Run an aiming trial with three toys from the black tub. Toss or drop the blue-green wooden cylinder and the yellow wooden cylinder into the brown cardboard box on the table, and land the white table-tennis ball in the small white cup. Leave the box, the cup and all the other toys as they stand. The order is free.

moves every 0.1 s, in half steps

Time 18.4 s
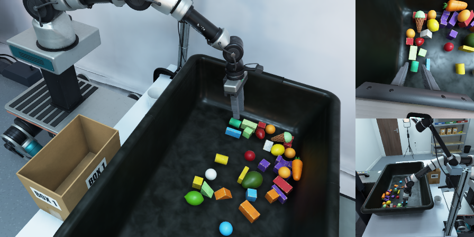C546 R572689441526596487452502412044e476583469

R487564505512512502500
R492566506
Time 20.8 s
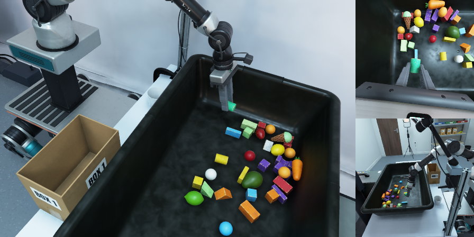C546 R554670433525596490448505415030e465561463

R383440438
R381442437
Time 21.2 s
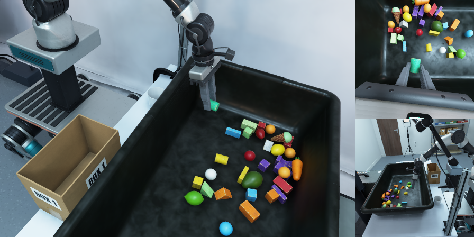C546 R535660422524597490448504415030e452546459

R383444436
R381444437
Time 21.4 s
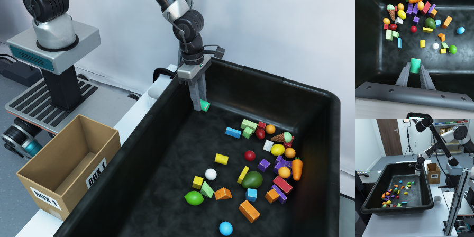C546 R526656417523597490448503415030e445540457

R383442436
R381444437500500504500
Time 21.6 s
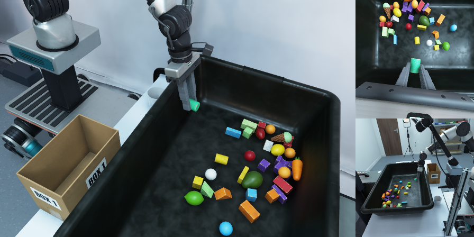C546 R516651412523597490448503415030e438535456

R381444437
R380448435
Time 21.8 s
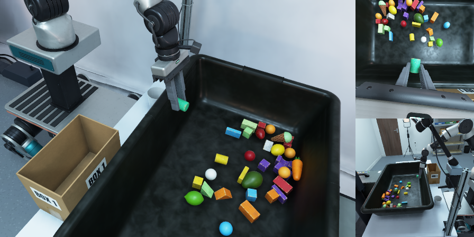C546 R507647406522597490448503415030e431531456

R377460434
R375474433502500504500
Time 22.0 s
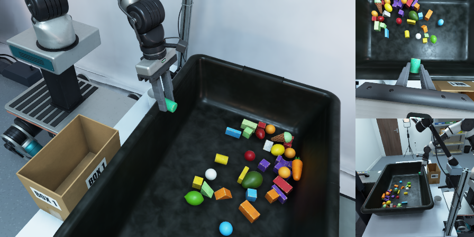C546 R499644402522597490448502415030e425528456

R372486432500500504500
R372490432
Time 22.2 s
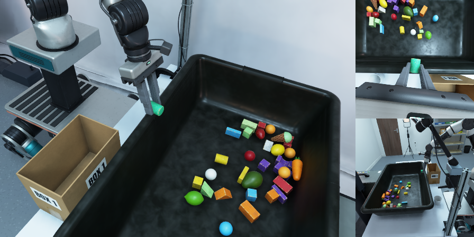C546 R486642395520597490448502415030e420526455

R372490432
R371490430499500503500
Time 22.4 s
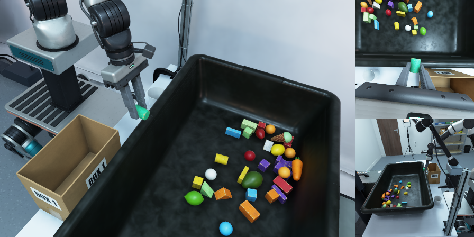C546 R476641390520597489448502415030e415525454

R371490430
R371492430
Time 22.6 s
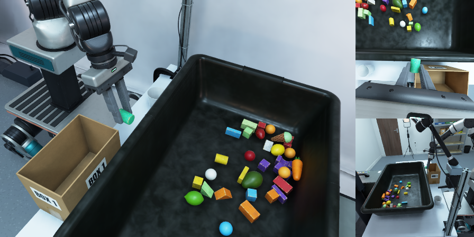C546 R466641384520597489448501415030e411524453

R372492432499500503500
R372494432
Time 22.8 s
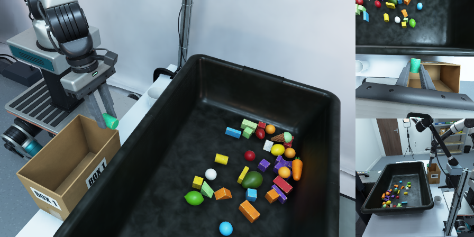C546 R455640378519598489448501415030e407524452

R372498432
R372506432
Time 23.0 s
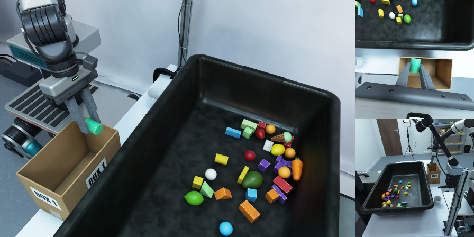C546 R445640373519598489448500415030e404524450

R380526435501500502500
R396544443499500503500
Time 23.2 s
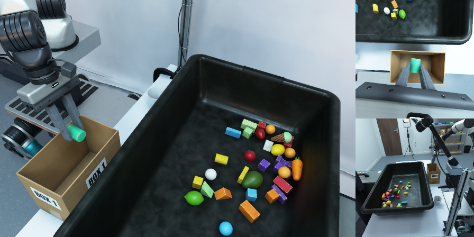C546 R435642367519598489448501415030e401525447

R427556461
R459556478
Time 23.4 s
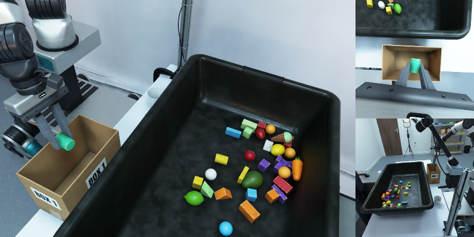C546 R429647364518598489448500414030e399527443

R483540490
hold
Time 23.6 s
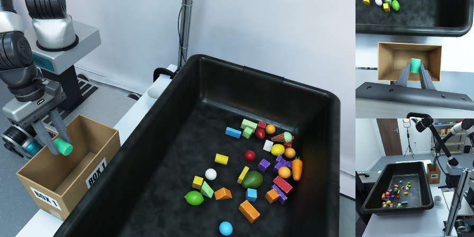C546 R428650363518598489448500415030e399529441

hold
hold
hold
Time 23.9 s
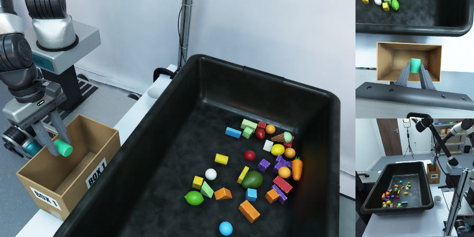C546 R428650363518598489448500415030e399529440

R501500502500500500519
hold
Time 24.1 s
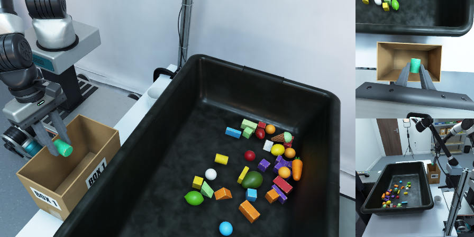C546 R428651363518598489448500415041e399529440

hold
R500500500
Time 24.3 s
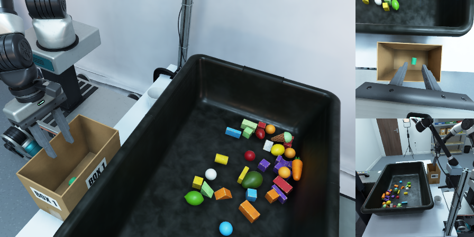C546 R428651363518598489448499415049e399529440

R500490500
R500472500
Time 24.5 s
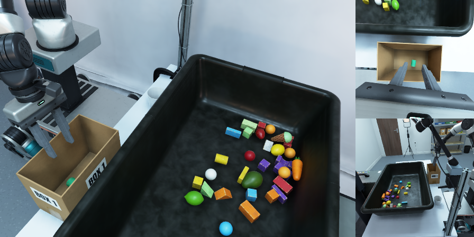C546 R428650363518598489448500415049e399529441

R517452504
R543436510
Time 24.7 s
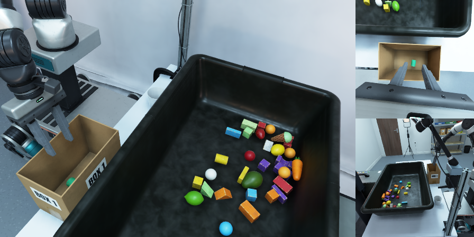C546 R429647364518598489448499415049e399528442

R577444520502498499500
R608468525502496499500
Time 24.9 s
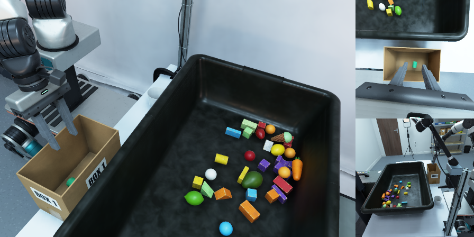C546 R434642365518598489448500415049e400526445

R628496532500494500500
R637512534499494498500
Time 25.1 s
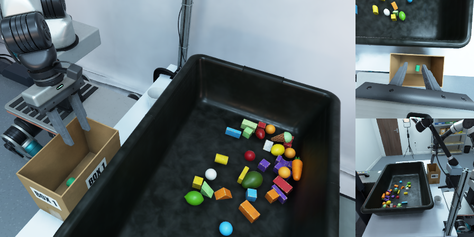C546 R443641367518598489449500414049e404527446

R640518535499492498500
R640520535499492498500
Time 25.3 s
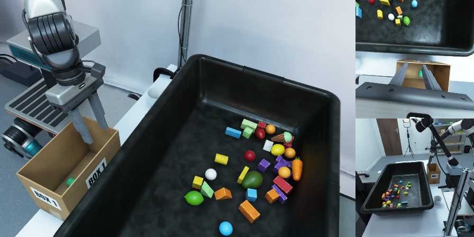C546 R455642370518598489451500413049e408528445

R643520536499492498503
R643520536498492496500
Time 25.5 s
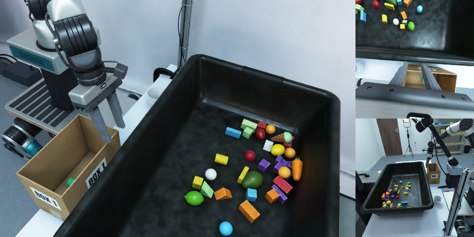C546 R466644373519598490453500412052e413529445

R643520536498490496500
R640522535498490496500
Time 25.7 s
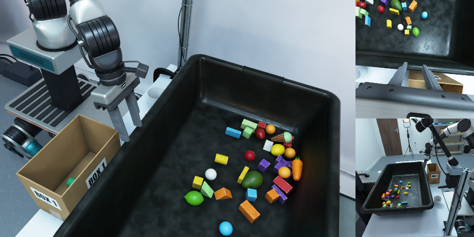C546 R478645376520597490455500411052e418531444

R640530535499490498500
R635542533499490498500
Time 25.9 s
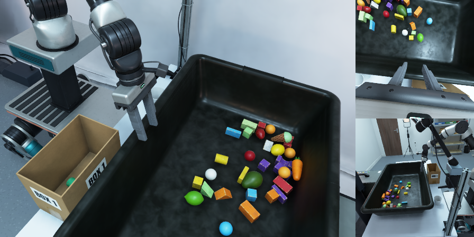C546 R489647379521597490458500409052e424534443

R633552534499490498500
R630558533498490496500
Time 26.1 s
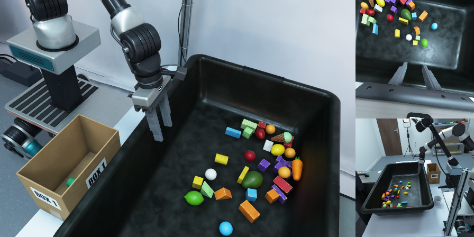C546 R500651381521597491460500408052e430539442

R630562533498492496500
R630562533498492496500
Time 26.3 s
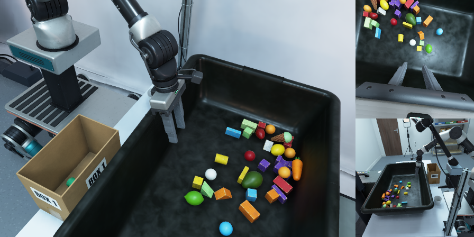C546 R510656384522597491463500407052e437544441

R630562533498492496500
R629562533498492496500
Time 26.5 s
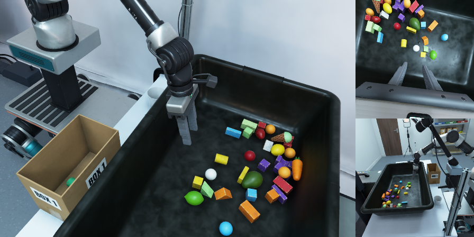C546 R521661387523597492465500406052e444550440

R626566532498492496500
R625570530499492498500
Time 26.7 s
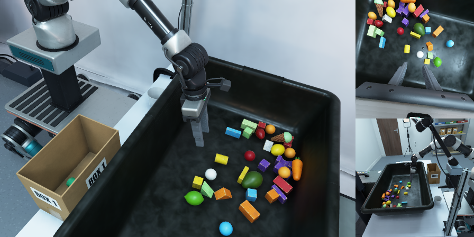C546 R529665389523597492466500406052e450558440

R617576527499492498500
R604580526499494498500
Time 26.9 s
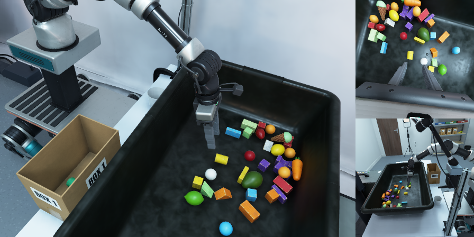C546 R541672392523597493469500405052e457567440

R580576521
R551566514498498496500
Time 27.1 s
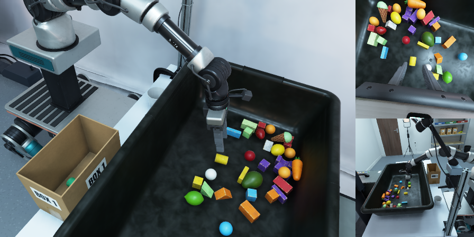C546 R549679394524597493470500404052e462577441

R526550505
R510534502
